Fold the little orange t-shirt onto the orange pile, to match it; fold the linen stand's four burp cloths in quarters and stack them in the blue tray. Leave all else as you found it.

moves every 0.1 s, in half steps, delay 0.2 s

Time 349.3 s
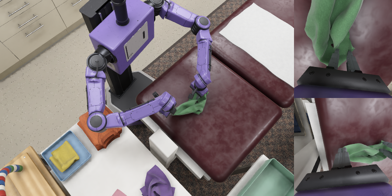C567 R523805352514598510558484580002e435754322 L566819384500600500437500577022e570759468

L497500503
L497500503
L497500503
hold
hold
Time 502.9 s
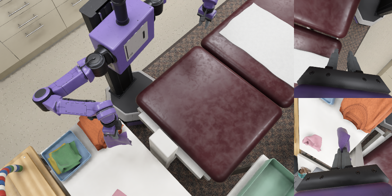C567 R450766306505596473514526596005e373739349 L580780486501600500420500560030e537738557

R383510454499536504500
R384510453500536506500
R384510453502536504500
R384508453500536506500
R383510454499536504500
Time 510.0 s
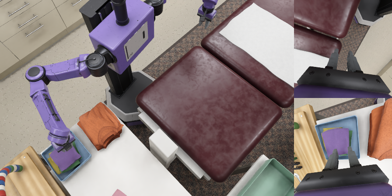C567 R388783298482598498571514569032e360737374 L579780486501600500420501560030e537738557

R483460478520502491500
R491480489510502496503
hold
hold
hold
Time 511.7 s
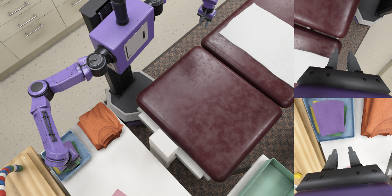C567 R409779277501600499568500573035e371736352 L579780486501600500420501560030e537738557

R600534436488494486500
R603542435490494487500
R603546435491492489500
R603546435490492490500
R603546435488492489500
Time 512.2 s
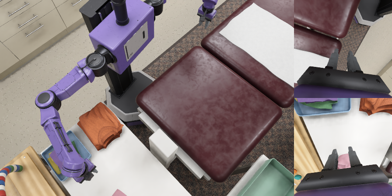C567 R430786263511599492564499577035e381739340 L579780486501600500420501560030e537738557

R600546436488494489500
R596546440490494490500
R568532457493496493500
hold
R510504493
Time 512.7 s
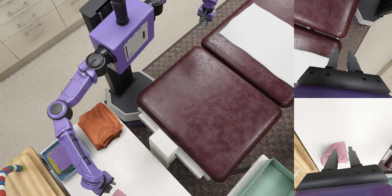C567 R451795250518597487560499580035e396741329 L580780486501600500420501560030e536738557

hold
hold
hold
R501506499499484501500
R500510497499470504500
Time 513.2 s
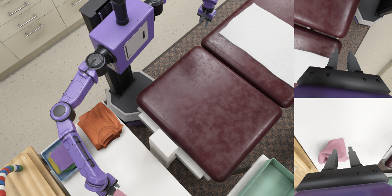C567 R452796249519597486560500580035e397741329 L579780486501600500420500560030e537738557

R500514497499458507500
R500516497497456509500
R500516497497456509500
R499516499497456509500
R499516499497456509500
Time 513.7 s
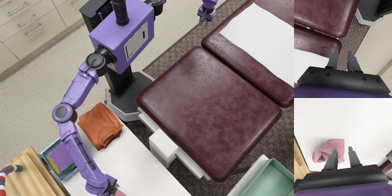C567 R452799249518598489536503593035e400741327 L580780486501600500420500560030e537738557

R500516497499456507500
R500516497499456507500
R500516497499456507500
R500516497497456509500
R497516497497456509500
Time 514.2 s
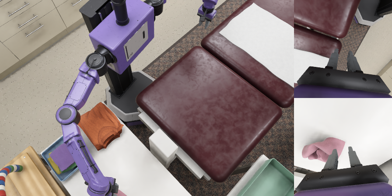C567 R452802248515599494504506600035e404742326 L580780486501600500420500560030e537738557

R497516497497456509500
R500516497497456509500
R500516497497456509500
R500516497497456509500
R498516496497458509500
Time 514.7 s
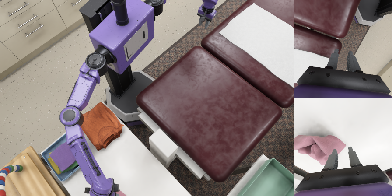C567 R452806248511599497471506595035e408743324 L579780486501600500420501560030e537738557

R498514496497458509500
R498514496499456507500
R498514496499456507500
R498516496499456507500e517512497
R500518497497458509500e514512497
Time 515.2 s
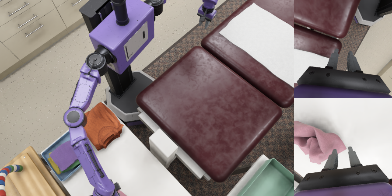C567 R451809247506600498441505581035e412744323 L579780486501600500420501560030e537738557

R500520497497470506500e510514498
R503524497
R503528497
R503528497
R500518497
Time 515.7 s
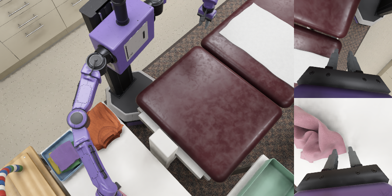C567 R452814246502600498426503567035e415747323 L579780486501600500420501560030e537738557

hold
R500502500
hold
hold
R500504500
R501508499
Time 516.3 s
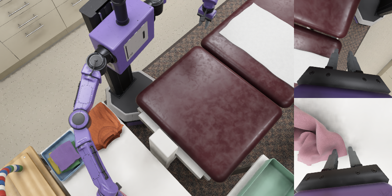C567 R452816246502600498426503568035e416747322 L579780486501600500420500560030e537738557

R503508497
R504506496500500500492
R506504494
R507504493500500500486
R507506493
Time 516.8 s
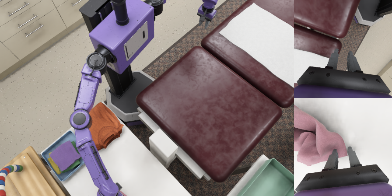C567 R452817245503600497426504568027e417748322 L579780486501600500420501560030e537738557

R506506494500500500492
R507506496
R506506494500500500494
R506506494500500500494
R506506494
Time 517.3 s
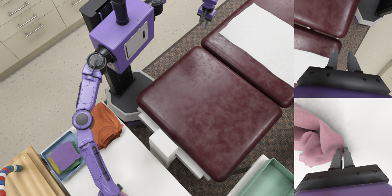C567 R454817244503600497426504568003e420748322 L579780486501600500420501560030e537738557

hold
hold
hold
hold
R500480500500502500500
R500454503499506499500
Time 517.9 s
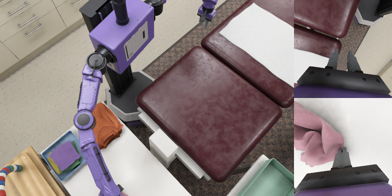C567 R454817244503600497426504568003e421748322 L579780486501600500420501560030e537738557

R500430503496508496500
R500420506496508496500
R502418507496508496500
R503424506497508497500
R500448503
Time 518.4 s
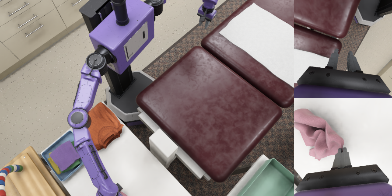C567 R454804244505600495430507571003e415743322 L579780486501600500420501560030e537738557

R501474501499502499500
hold
hold
hold
R503464511497506497500
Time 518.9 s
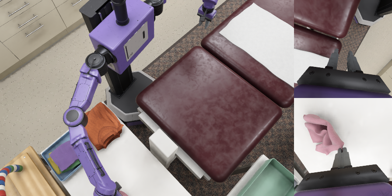C567 R455797245506600493432509572003e412741323 L579780486501600500420500560030e537738557

R508426524491514495500
R509396534489520492500
R509390537489522492500
R511390535489520492500
R512390534489520492500
R512390534489520492500
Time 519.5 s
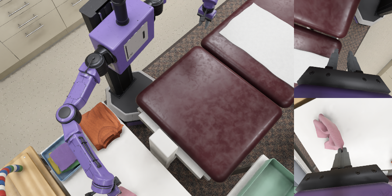C567 R456780250509599486441517579003e403738326 L579780486501600500420501560030e537738557

R511388535489522492500
R512388537489522492500
R511390538489522492500
R508404555488520489500
R506420572488518486500
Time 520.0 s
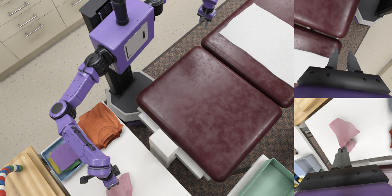C567 R459757258512596475455528585003e399735328 L579780486501600500420500560030e537738557

R502430585490518485500
R502434590491518483500
R502436590491518483500
R503436592490518482500
R502436590490516482500
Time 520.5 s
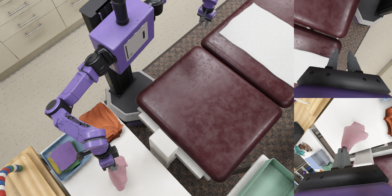C567 R460740273518592464470539587003e391736332 L579780486501600500420500560030e537738557

R501436592491516483500
R501436592493516482500
R506438592493516482500
R522458590497510486500
R542478590500500489500
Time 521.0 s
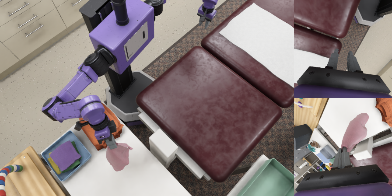C567 R460726293525586455487549586003e388737334 L579780486501600500420500560030e537738557

R554494591504494490500
R560498591505492491500
R560500591505490491500
R560500591505490491500
R560500591505490491500e535480481
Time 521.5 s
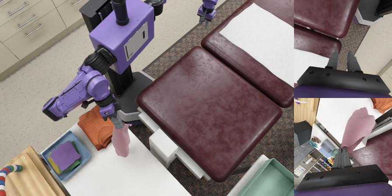C567 R470722312532583454492550586003e392734332 L579780486501600500420500560030e537738557

R560500591507490490500e545480479
R561502589507490490500e550480479
R564500589507492490500e555472480
R574502585511500491500
R587502577518508493500
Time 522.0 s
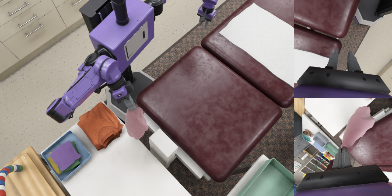C567 R483722331540582460489548587003e401729328 L579780486501600500420500560030e537738557

R596504573522514494500
R602504570522516494500e604454489
R602506570522518494500e607458495
R602506570524518492500e606464502
R602506570522518491500e605468509
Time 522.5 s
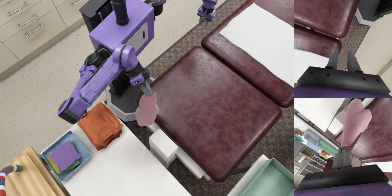C567 R502723347542585467498537593003e422719325 L580780486501600500420500560030e537738557

R602504570522518491500e604470516
R602504570522518491500e601474522
R603504571524518492500e598476528
R602506570524518492500e597482532
R602504570524518492500e594486538
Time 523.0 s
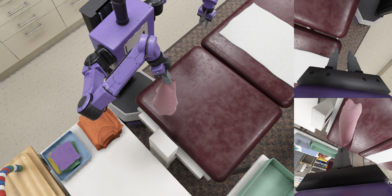C567 R523724362542588476513521597003e444712328 L580780486501600500420500560030e537738557

R600506563521518492500e591490540
R600506557518518495500e587492545
R599506553518520495500e585494550
R599506553517520497500e580496555
R599508553517520497500e579500559
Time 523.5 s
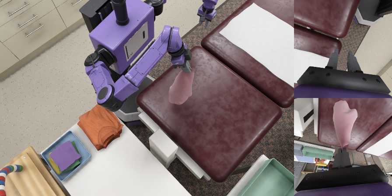C567 R545725376542589484526505596003e463709337 L580780486501600500420500560030e537738557

R599508553517520497500e575500563
R599508550518520495500e575502569
R599508550518522495500e570504575
R599508550518522495500e567506581
R599506550517520497500e566508590
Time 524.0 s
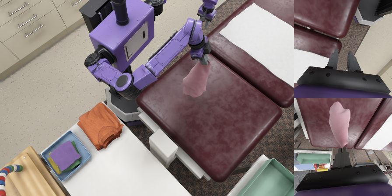C567 R566727387541591489541492591003e480708351 L580780486501600500420500560030e537738557

R597506552517520497500e563510602
R594506549515520495500
R567504534
hold
R510498501
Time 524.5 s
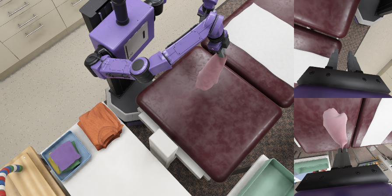C567 R587729398541591495554481582003e493710373 L580780486501600500420500560030e537738557

hold
R500498497501500499500
R501500499
hold
hold
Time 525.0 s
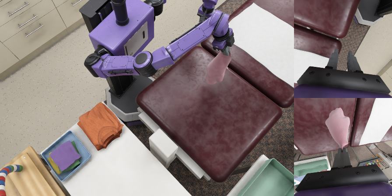C567 R589729399542591495555479581003e493710374 L579780486501600500420500560030e537738557

hold
hold
R483522486500502503500
R464548471502504504500
R448568459502504507500e474528406
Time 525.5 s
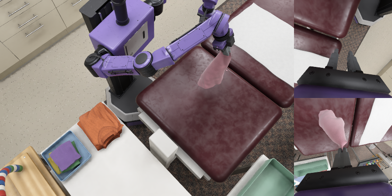C567 R589729399542591495555479581003e493710373 L580780486501600500420500560030e537738557

R444574455503504508500
R444574455503504511500
R445572456503504511500
R445574459502504510500e465530433
R444572457503504508500e463536434
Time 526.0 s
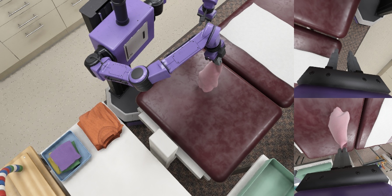C567 R579743391537593495558480579003e486716354 L579780486501600500420500560030e537738557

R444574455503504508500e462536439
R444574455503504511500e463536446
R445574456503504511500
R447572457502504510500
R447572457503504508500
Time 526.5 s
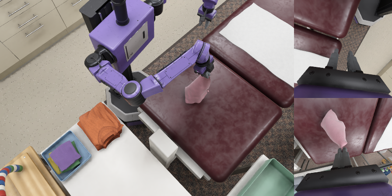C567 R567758382531595496562483577003e478723341 L579780486501600500420501560030e537738557

R444572457503504508500e455536457
R444570457506504508500e454542459
R444568457509504508500
R445564459511502505500
R445562459513502504500
